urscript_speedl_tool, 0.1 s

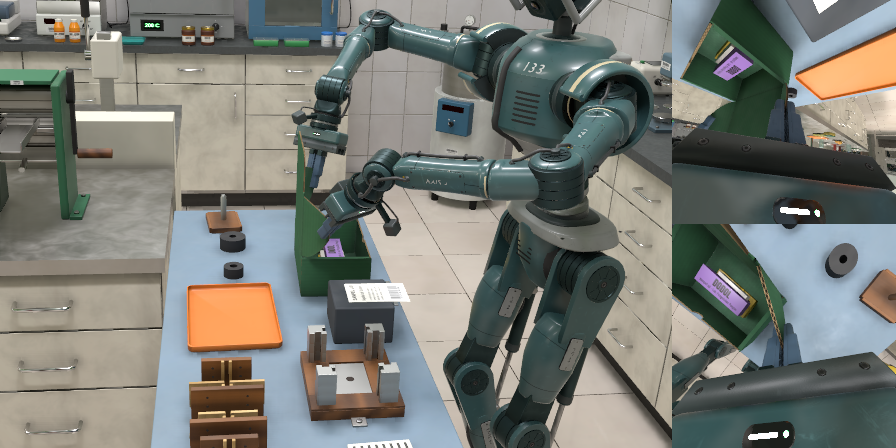R -28 649 1854, -18 94 -29, -86 -1 50, 2. L 7 644 1560, -46 76 45, -70 0 -72, 2. Base. Camera 1656, 2 37 93, 100 -4 0

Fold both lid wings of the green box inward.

speedl(in_tool([0.005, -0.046, 0.002, -0.26, -0.02, 0.69]), a=5) # right
rq_move(255) # right
speedl(in_tool([0.002, -0.041, 0.005, -0.49, -0.02, -0.53]), a=5) # left
rq_move(254) # left
set_base([0.000, 0.000, 0.00])
